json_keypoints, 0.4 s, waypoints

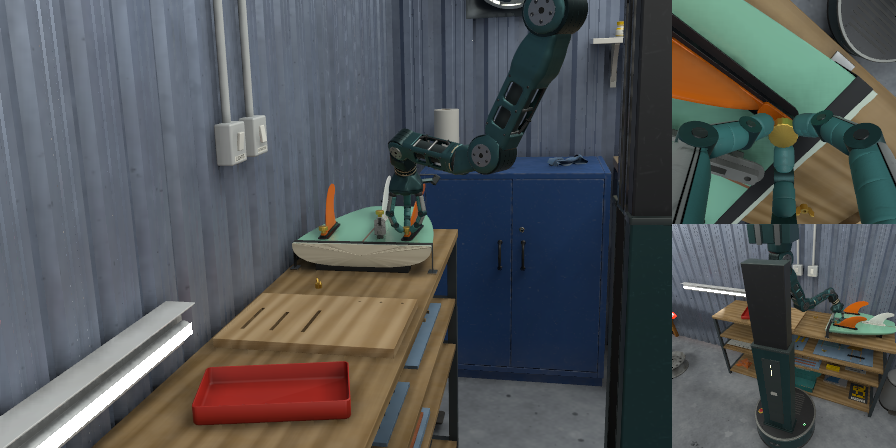R 434 -297 116, 0 1 -100, -7 100 1, 20, tips 0 -19 151, 15 9 152, -16 9 152. Base. Camera 202 1680 587, 21 -95 -22, -98 -20 -4
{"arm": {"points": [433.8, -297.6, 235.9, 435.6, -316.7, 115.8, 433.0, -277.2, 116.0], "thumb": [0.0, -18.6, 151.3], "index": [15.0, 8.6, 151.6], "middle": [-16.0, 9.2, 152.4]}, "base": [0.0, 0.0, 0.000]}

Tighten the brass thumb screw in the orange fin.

{"arm": {"points": [431.3, -296.2, 235.6, 425.3, -306.2, 115.6, 443.1, -290.0, 115.7], "thumb": [0.0, -9.7, 147.3], "index": [1.9, 1.6, 144.5], "middle": [-1.0, 0.3, 144.4]}}
